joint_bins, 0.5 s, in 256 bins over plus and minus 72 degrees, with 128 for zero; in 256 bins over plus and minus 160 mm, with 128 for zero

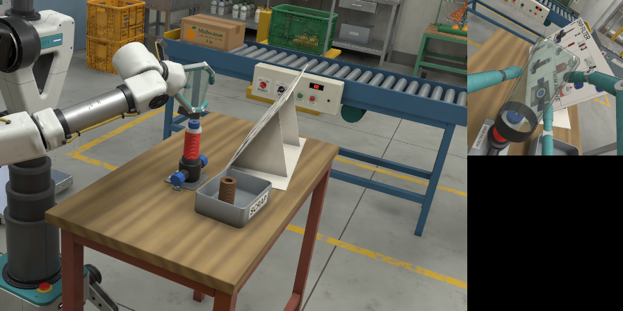R joints 77 46 -64 110 -65 46 -124, 494 107 269, 8 92 -39, 100 -8 1, 61, tips 0 -42 199, 26 20 198, -27 21 199. Torso joints 293. Camera 1107 -1084 704, -35 84 -41, 89 43 12

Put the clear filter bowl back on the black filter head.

90 122 147 129 147 115 89 66 128 128 128 128 128 128 128 128 128 128
